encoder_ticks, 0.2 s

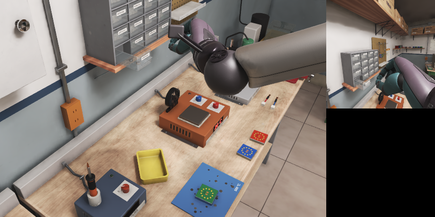R joints -82 48 -60 100 128 -57 -21, 571 132 585, 75 -33 -57, 2 -86 52, 0, tips 16 39 122, 17 51 122, 6 44 73, -10 40 65, -21 39 58. Torso joints 928. Camera 312 734 901, 33 -71 -62, -90 -44 2
1117,2593,1369,3181,3508,1395,1808,0,16,39,122,17,51,122,6,44,73,-10,40,65,-21,39,58,928

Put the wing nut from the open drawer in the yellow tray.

1191,2565,1361,3232,3415,1566,1746,0,15,32,124,15,59,125,6,44,74,-10,40,66,-21,39,59,928
